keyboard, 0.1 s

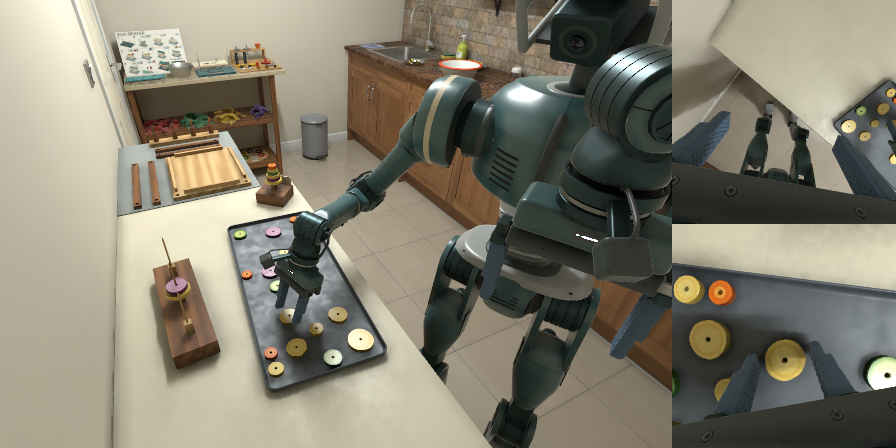R -108 660 597, -27 93 -25, -67 0 74, 53. L 211 286 257, 0 100 0, -80 0 60, 110. Base. Camera 690, 0 57 82, 100 0 0

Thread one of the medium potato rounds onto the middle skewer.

R> f3 x3
